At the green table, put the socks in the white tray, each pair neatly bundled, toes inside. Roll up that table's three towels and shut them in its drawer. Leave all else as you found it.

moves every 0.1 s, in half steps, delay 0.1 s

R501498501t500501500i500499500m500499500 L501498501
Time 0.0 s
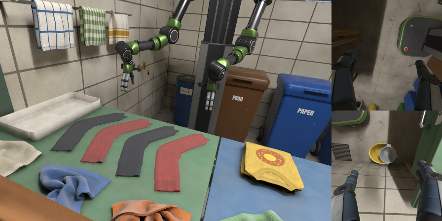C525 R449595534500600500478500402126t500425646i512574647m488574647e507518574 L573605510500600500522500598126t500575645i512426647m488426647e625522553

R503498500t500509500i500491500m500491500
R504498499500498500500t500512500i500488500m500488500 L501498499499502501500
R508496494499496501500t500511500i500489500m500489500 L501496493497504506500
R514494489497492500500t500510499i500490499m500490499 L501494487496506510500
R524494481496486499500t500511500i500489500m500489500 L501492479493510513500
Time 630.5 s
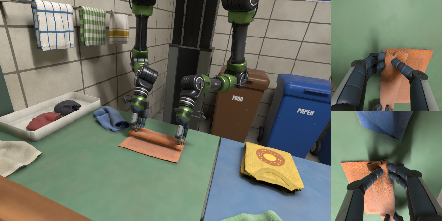C525 R476609433499600497537503593008t500483646i512508647m488510648e466559535 L523610415498600497463497407011t500519646i512491648m488490647e595558490

R500500500502500499500t500501499i500493499m500491498 Lt500498499i500508499m500507499
Rt500505499i500497499m500495498 Li500508498m500507499
Rt500509497i500495497m500493496 Li500505498m500503499
Rt500514496i500492496m500490495 Lt500492497i500507496m500506497
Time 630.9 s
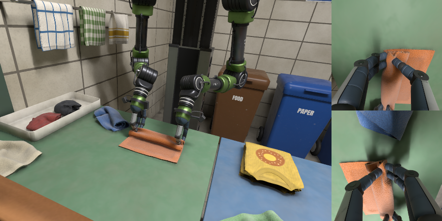C525 R476609433500600498537502593007t500482646i512505647m488507648e466559535 L523610415499600498463498407010t500521646i512494648m488493648e595558489

Rt500514495i500491496 Lt500488496i500510495m500508496
Lt500486495i500512495m500510495
Rt500511496
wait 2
R501500502502500499500 L502500499502500499500
R501498502505500497500 L502498499505500497500
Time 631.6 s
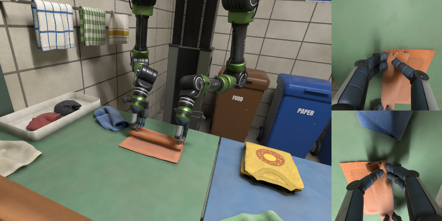C525 R476609433500600498537502593004t500485645i512505647m488506648e466559535 L523610415499600499463499407007t500519646i512496647m488495647e595558489

R501496502512500496500 L500496500509500495500
R499494503517500494500 L500494500515500494500
R499490503522500491500 L500490500522498491500
R498488501528500490500 L502488499528498488500i500510495
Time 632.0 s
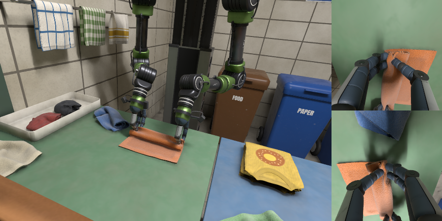C525 R477608434503600506537493593004t500485645i512505647m488507648e467560531 L523609415502600506463506407007t500519645i512495647m488495647e591559487

R498486501532500488500m500489495 L502486499534500487500
R499484498537500485500 L501484497537500485500
R497482499539500484500 L500482496539500484500
R498480496541500483500 L500482496541500483500
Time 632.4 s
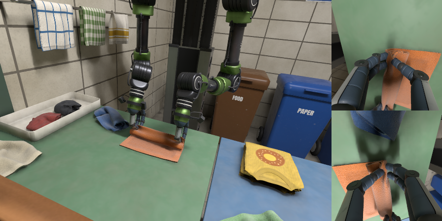C525 R476606434510596525536473589003t500485645i512505647m488507648e470562520 L523606415510596525465527410006t500518645i512495647m488495647e582562480

R498482496541500483500 L500482496541500483500
R497484495541500483500 L500484496541500483500
R497488495541500483500 L497488495541500483500
R497494495541500483500 L497494495543500482500
